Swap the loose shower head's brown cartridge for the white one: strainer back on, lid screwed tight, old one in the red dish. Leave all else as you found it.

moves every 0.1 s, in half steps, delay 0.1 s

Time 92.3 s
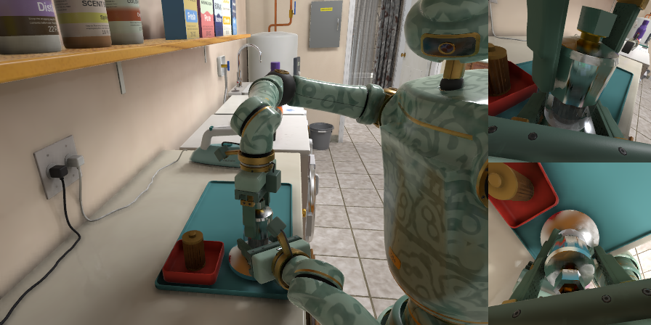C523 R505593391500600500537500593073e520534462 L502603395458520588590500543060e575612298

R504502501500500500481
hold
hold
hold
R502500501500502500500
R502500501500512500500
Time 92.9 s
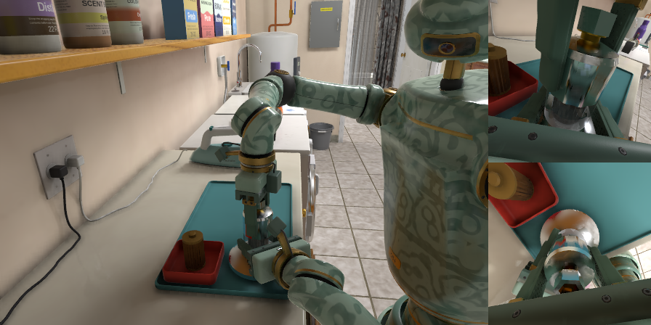C523 R505593391500600500537500593061e520535462 L502603395457520588590500543060e575612298

R502500501500522500490
R502500501500526500500
R502500501500526500500
R502500501500526500500
R502500501500526500500
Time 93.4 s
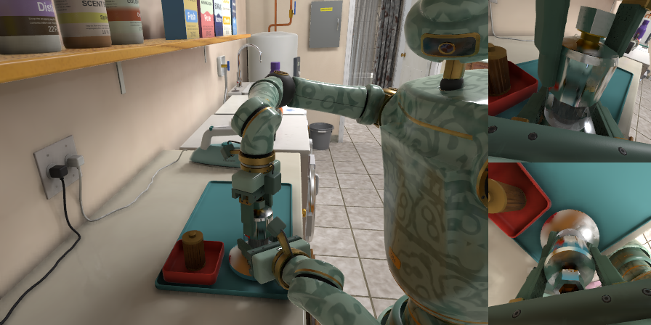C523 R505593391500600500558500582061e520535462 L502603395458520588590500543060e575612298

R502500501500526500500
R502500501500526500500
R502500501500526500500
R502500501500526500500
R502500501500526500500
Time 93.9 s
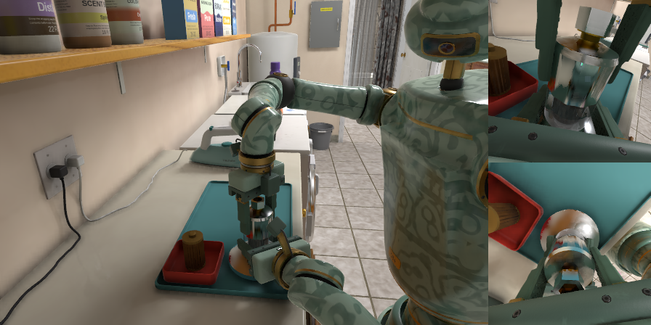C523 R505593391500600500576500565061e520536462 L502603395458520588590500543060e575612298

R504500501500526500500
R503500503500526500500
R501500502500526500500
R502500501500526500500
R502500501500526500500
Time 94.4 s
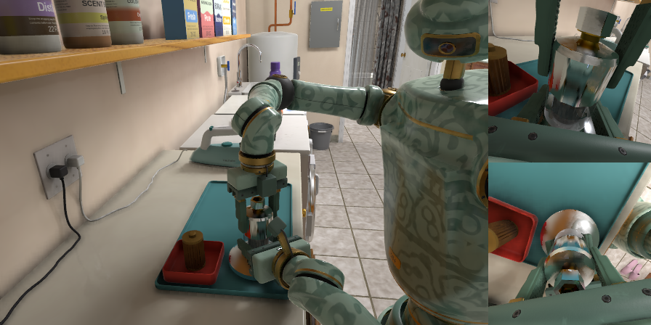C523 R505593391500600500590500545061e520537462 L502603395457520588590500543060e575612298

R504500501500526500500
R503500503500526500500
R503500503501526498500
R501500502501526498500
R504500501500526500500
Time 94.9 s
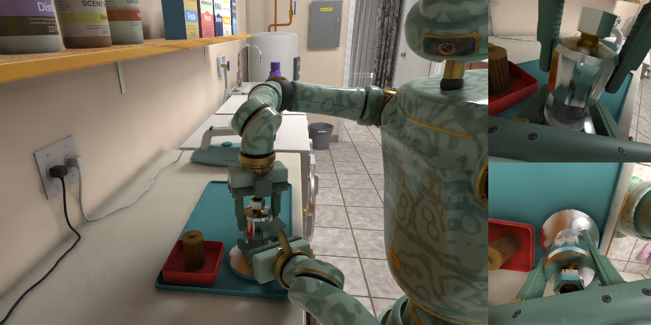C523 R505593391500600500598500521061e520539462 L502603395457520588590500543060e575612298

R504500501500526500500
R501500502501526498500
R503500503501526498500
R503500503500526500500
R504500501501526498500
